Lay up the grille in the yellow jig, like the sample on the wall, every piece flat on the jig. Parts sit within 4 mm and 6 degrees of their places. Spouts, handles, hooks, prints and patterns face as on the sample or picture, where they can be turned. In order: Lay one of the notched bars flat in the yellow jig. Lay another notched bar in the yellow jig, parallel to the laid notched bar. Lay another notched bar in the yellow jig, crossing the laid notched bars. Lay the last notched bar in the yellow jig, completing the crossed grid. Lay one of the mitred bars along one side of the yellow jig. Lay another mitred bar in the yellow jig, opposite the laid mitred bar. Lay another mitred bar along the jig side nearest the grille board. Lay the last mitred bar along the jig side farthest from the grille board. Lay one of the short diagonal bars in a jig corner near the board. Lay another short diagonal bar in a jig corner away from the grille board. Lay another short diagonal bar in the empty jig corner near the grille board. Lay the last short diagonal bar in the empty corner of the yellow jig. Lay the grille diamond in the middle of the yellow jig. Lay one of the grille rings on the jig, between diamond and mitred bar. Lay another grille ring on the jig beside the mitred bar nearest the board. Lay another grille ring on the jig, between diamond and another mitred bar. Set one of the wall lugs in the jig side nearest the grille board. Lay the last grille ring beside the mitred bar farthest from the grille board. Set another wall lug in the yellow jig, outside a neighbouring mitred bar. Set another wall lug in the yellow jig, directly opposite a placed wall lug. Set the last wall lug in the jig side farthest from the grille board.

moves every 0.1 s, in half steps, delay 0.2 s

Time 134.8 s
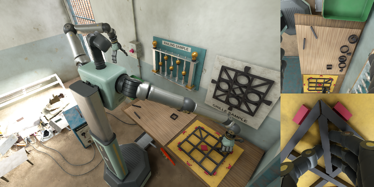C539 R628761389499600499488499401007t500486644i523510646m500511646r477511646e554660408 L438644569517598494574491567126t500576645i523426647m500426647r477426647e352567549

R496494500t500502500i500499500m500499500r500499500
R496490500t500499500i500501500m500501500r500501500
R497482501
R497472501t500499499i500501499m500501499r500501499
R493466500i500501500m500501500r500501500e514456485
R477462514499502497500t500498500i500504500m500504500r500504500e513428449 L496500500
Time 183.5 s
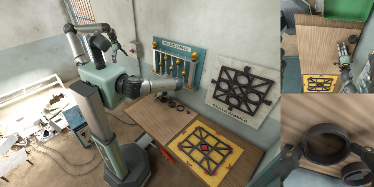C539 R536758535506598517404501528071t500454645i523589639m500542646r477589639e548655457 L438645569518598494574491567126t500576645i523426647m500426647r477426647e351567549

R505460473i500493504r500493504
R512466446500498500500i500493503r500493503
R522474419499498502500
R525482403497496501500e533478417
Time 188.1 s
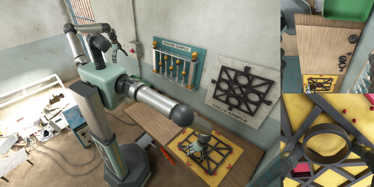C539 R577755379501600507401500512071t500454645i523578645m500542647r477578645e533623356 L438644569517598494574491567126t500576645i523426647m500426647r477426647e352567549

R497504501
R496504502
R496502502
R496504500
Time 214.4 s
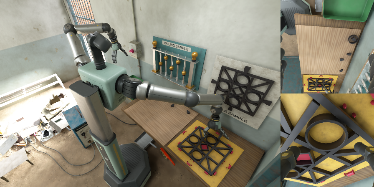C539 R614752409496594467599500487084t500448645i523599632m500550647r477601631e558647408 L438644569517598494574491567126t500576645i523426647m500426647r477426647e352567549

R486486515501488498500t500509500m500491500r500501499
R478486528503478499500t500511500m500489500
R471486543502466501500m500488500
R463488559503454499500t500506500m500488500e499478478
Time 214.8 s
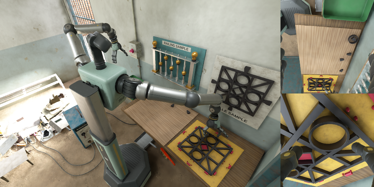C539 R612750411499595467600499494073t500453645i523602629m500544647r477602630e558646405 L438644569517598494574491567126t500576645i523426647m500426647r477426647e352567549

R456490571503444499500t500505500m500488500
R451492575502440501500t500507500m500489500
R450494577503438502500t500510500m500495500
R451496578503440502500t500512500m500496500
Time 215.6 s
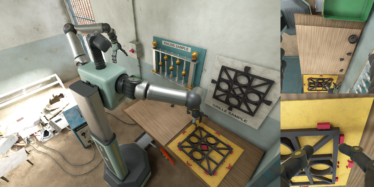C539 R595749442520596480571500570037t500469645i523602629m500524646r477602629e557641398 L438644569517598494574491567126t500576645i523426647m500426647r477426647e352567549

R453496576502438504500t500506499i500497502m500492498r500499501e506498528
R454498578501438503500t500503500i500500499m500501500r500501500
R453498576501438503500i500501500m500498500
R453498576501438503500t500501500m500504501
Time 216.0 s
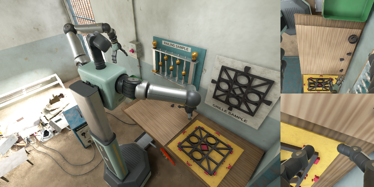C539 R585748459523597492533500595032t500472645i523601631m500521646r477602629e558641402 L438645569517598494574491567126t500576645i523426647m500426647r477426647e352567549

R454498578501440503500
R454498578500440504500
R454496578500438504500
R454496578499438502500m500501500e503500552
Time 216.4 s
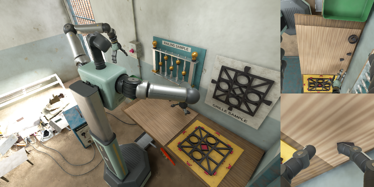C539 R576749477522597502487501599033t500473645i523602629m500524646r477603629e559642409 L438644569517598494574491567126t500576645i523426647m500426647r477426647e352567549

R453498579499436502500e502500558
R456500579498438503500e500502561
R458504575498442503500e496508563
R461506567499446502500e494504562
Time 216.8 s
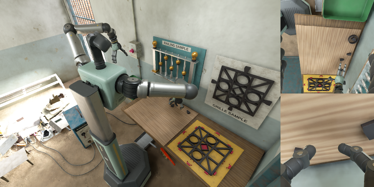C539 R566749494516598510443501582034t500473645i523602629m500525646r477603629e560643420 L438645569518598494574491567126t500576645i523426647m500426647r477426647e352567549

R465508556499454502500e493504557
R475510544500464500500
R481514531500474500500
R489516514500488500500
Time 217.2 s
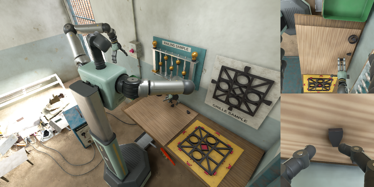C539 R558751508510599513417501556034t500473645i523602629m500525646r477603629e559643432 L438645569518598494574491567126t500576645i523426647m500426647r477426647e352567549

R496516502
R499508497500500500500
R499502497
hold
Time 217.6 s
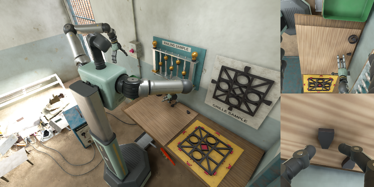C539 R557754511509599514413501549034t500473645i523602629m500525646r477603629e558645437 L438645569518598494574491567126t500576645i523426647m500426647r477426647e351567549

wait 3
R499498497
R500500496
hold
hold
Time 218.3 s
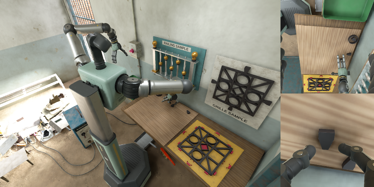C539 R557754511509599514413501548034t500473645i523602629m500525646r477603629e558646437 L438645569518598494574491567126t500576645i523426647m500426647r477426647e351567549

hold
R500506500
R500516500
R498520499
R500518500
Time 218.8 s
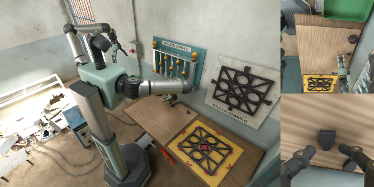C539 R557756511509599514413501548034t500473645i523602629m500525646r477603629e558646437 L438645569518598494574491567126t500576645i523426647m500426647r477426647e351567549

R500514500
R498510499
hold
R498500499
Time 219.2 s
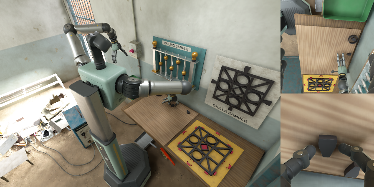C539 R557760511509599514413501548034t500473645i523602629m500525646r477603629e557648438 L438645569518598494574491567126t500576645i523426647m500426647r477426647e351567549

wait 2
R499500497t500503500m500497500
Rt500505500m500495500
R499500497
Rt500505500m500495500
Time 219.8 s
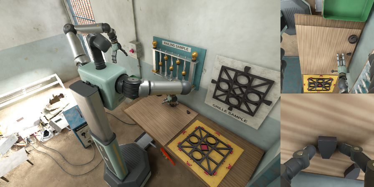C539 R557760511509599514413501548033t500473645i523602629m500524646r477603629e557649438 L438645569518598494574491567126t500576645i523426647m500426647r477426647e351567549

Rt500505500m500495500
Rm500495500
Rt500503499m500495498r500499501
Rt500509496i500496504m500486494r500497503
Rt500515494i500494505m500477490r500493506
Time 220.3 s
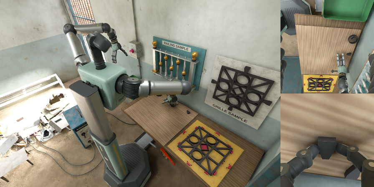C539 R557760511509599514413501548024t500478645i523602629m500519647r477603629e557649438 L438645569518598494574491567126t500576645i523426647m500426647r477426647e351567549

R498498499t500516494i500494505m500477490r500493506
R498490499i500494505r500493506
R498482499i500494505r500493505
R500472500i500493505r500494505
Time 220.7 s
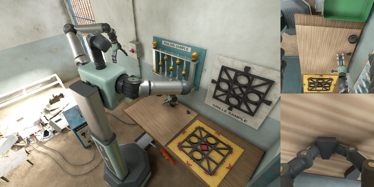C539 R557760511509599514412501548021t500479644i523597634m500518646r477597634e557649438 L438645569518598494574491567126t500576645i523426647m500426647r477426647e352567549

R499464494500502500500r500495503
R501464475500514500500r500496503
R506466452500530500500i500495503r500498501
R510474426500544500500i500494503
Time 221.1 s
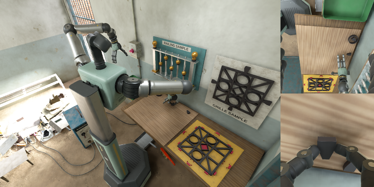C539 R557754511509599514413501550021t500479644i523590639m500518646r477589640e557646437 L438645569518598494574491567126t500576645i523426647m500426647r477426647e351567549

R512482409500554500500
R514490398500562500500i500495502e505490428
R513492395500564500500i500495502e501488426
R515496396500564500500i500495502e498490428
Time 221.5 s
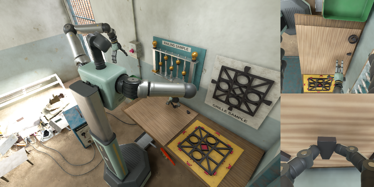C539 R559750494514599510436501577021t500479644i523584642m500518646r477585643e560644424 L438645569518598494574491567126t500576645i523426647m500426647r477426647e351567549

R514500398500564500500
R512500397500564500500
R515498396500564500500
R516500395499564502500
